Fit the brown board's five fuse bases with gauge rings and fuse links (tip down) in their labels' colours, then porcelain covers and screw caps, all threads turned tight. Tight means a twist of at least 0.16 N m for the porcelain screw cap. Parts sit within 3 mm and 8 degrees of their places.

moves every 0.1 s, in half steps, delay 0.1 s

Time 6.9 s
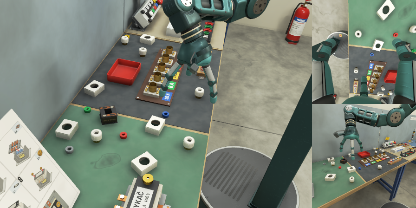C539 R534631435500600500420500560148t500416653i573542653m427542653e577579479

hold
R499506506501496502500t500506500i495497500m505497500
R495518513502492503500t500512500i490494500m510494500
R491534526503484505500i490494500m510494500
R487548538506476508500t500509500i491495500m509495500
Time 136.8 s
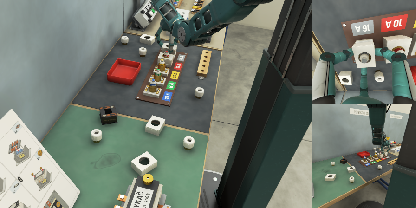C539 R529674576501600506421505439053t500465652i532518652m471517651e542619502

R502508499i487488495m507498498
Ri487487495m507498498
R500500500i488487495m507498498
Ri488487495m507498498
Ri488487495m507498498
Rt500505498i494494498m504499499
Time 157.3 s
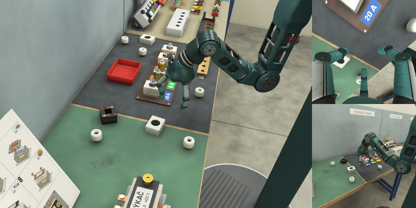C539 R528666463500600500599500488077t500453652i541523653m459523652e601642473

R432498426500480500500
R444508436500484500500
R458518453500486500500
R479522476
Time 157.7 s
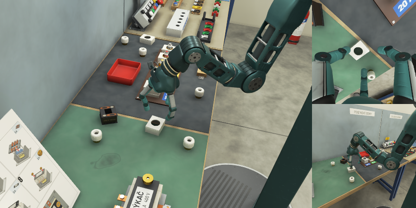C539 R516667449500600501600500501077t500453652i541523653m459523652e589639468

R493522493498498501500
hold
R501504502
hold
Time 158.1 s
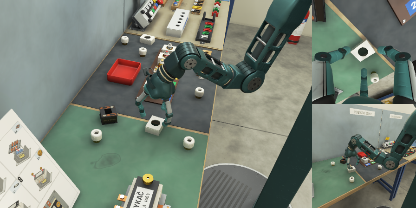C539 R515670448500600500600500502077t500453652i541523653m459523652e589640468

hold
R501514502
R501530504
R501538502
R500536500
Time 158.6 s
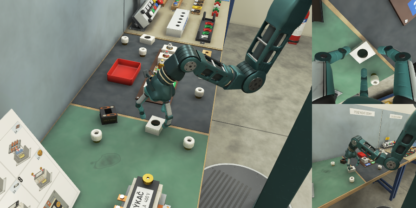C539 R515675449500600500600500502077t500453652i541523653m459523652e591640469

R500528500
R500518500
R500508500
hold
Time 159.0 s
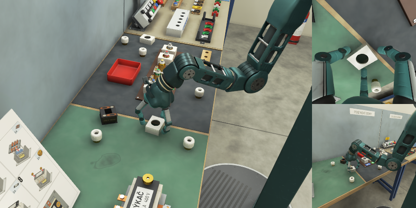C539 R515680449500600500600500502077t500453652i541523653m459523652e593640469

hold
Rt500503500i497499500m502499500
Rt500508500i493496500m507496500
Rt500512500i489494500m510494500
Rt500512500i490494500m510494500
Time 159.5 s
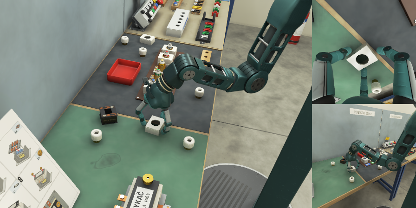C539 R515680449500600500600500502065t500460652i535520653m464521652e593640469

Rt500503500i496498499m503498500
Rt500505498i493496497m507496498
Rt500509497i489494496m512493496
Rt500511497i488493496m514492496
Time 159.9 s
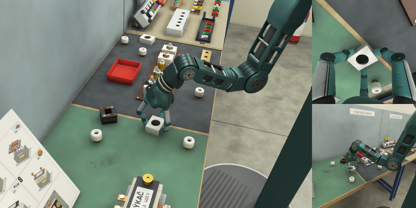C539 R515680449500600500600500502054t500464652i529517652m468518652e593640469

R500498500t500512497i488493497m514492496
R499486503500502500500
R500472507500506500500
R500462524500516500500
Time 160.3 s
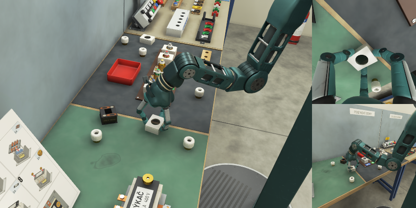C539 R515677450500600500600500500053t500464652i528516652m469518652e592640469

R502460545500526500500
R501464555500532500500
R502470557500536500500
R502472557500536500500i490493497m512491496
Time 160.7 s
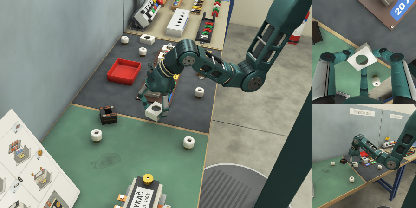C539 R515669460500600500597500477053t500464652i528516652m469518652e590640470

R501476558502536499500m512491496
R502478559502536499500m512491496
R502480559500534500500i490493496m512491496
R502482559500534500500i490493496m512491496
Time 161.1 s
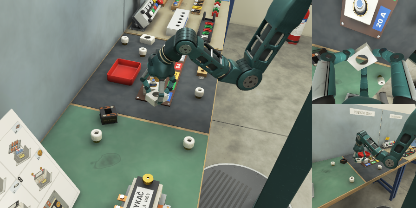C539 R515664473500600500588500452053t500464652i528516652m469518652e588640472

R502482557502536499500i490493496m512491496
R501482558502536499500i490493497m512490496
R501482558500536500500i491493497m512490496
R504484558500536500500i491493497m511490496
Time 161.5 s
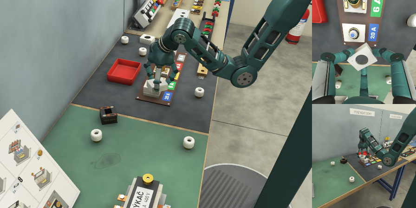C539 R516661486500600499571500430053t500464652i528516652m469518652e584638475

R502484557502534499500i491493497m511490496
R501486558502534499500i491493497m511490496
R501488558500536500500i491493497m511490496
R502488559500536500500i491492497m511489496
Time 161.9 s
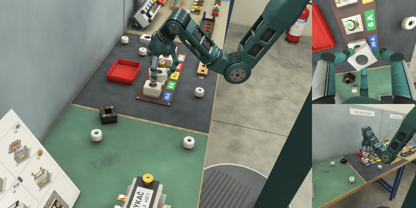C539 R516658499500600499550499413053t500464652i528516652m469518652e580637478

R502490559502536499500i491492497m511489496
R502494557502534499500i491492497m511489496
R502498552502532499500i491492497m511489496
R502506545500528500500i491492497m511489496
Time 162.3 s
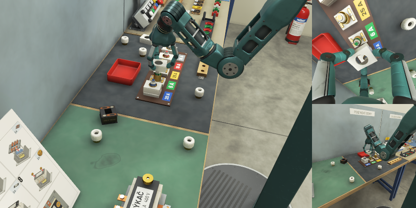C539 R517656511500600500525500403053t500464652i528516652m469518652e575635483

R501514536500522500500i491492497m511489496
R500518522i491492497m511489496
R502518506503504501500i491492497m510489496
R502512499i492492497m510489496
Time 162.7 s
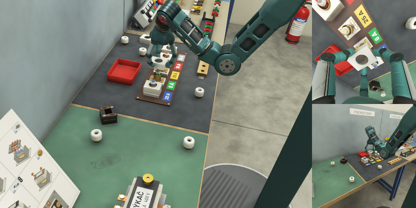C539 R517660517500600500515500401053t500464652i528516652m469518652e575634484

R499504498500500500500t500513497i492492497m510489496
R499500498i492492497m510488496
Ri492492497m510488496
Rt500512497i492492497m510488496
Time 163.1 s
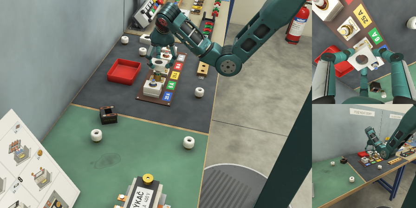C539 R517661516500600500515500401053t500464653i528516652m469518652e575635484

Ri492492497m510488496
Rt500512496i492492497m510488496
Ri492492497m510488496
Ri493492497m510488496
Ri493492497m510488496
Ri493492497m510488496
Ri493492497m510488496
R500502500500496500500i493492497m510488496
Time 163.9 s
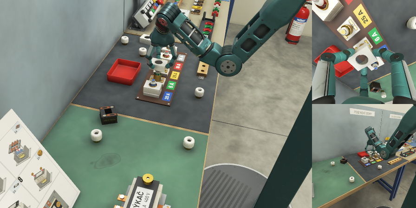C539 R517661516500600500515500401053t500464652i528516652m469518652e575635484

R501508502500492500500i493492497m510488496
R503526501500494500500i493492497m510488496
R502544499500496500500i493492497m510488496
R502548499i493492497m510487496
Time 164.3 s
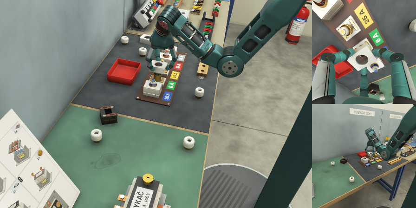C539 R517666516501600500519500402053t500464652i528516652m469518652e578636483

R500542500i494492497m510487496
R500532500i494492497m510487495
R500526500i494492497m510487495
R500518500i494492498m509487496
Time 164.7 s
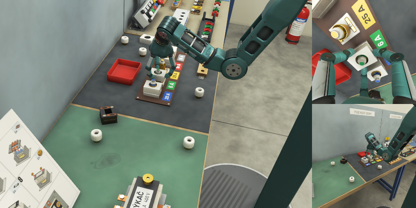C539 R517674516500600500520500402053t500464652i529516652m469518652e581637483

R500510500i494492497m509487496
Ri494492498m509487496
Ri494492497m509487496
Ri494492498m509487496
Ri494492497m509487496
Rt500509497i496494498m508492497
Rt500503499i498498499m502497499
R500500500500498500500t500499500i501500500m499500500
